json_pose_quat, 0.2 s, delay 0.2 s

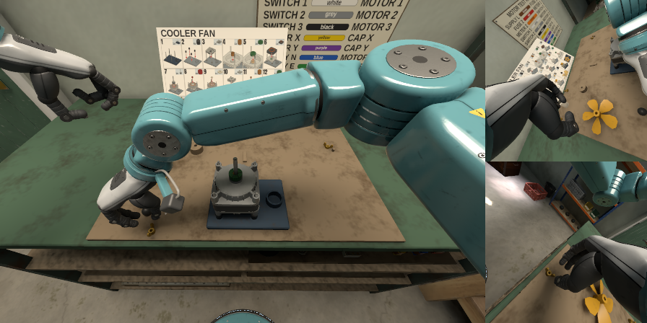R 354 197 61, 0 -1 -100, -16 99 -1, 24, tips 15 28 124, 24 67 125, 7 67 125. L 499 284 202, 0 0 -100, -70 71 0, 13, tips 17 -27 106, 17 -67 107, 6 -43 75. Base. Head 0 48. Camera 200 0 399, 67 0 -74, 0 -100 0
{"right": {"position": [0.354, 0.197, 0.061], "rotation": [0.000, 0.081, -0.997, 0.007], "gripper": 0.024, "thumb": [0.015, 0.028, 0.124], "index": [0.024, 0.067, 0.125], "middle": [0.007, 0.067, 0.125]}, "left": {"position": [0.499, 0.284, 0.202], "rotation": [0.001, 0.381, -0.925, 0.000], "gripper": 0.013, "thumb": [0.017, -0.027, 0.106], "index": [0.017, -0.067, 0.107], "middle": [0.006, -0.043, 0.075]}, "base": [0.000, 0.000, 0.000], "head": [0.000, 0.838]}

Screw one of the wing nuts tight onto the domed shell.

{"right": {"position": [0.344, 0.195, 0.034], "rotation": [0.000, 0.059, -0.998, 0.003]}}
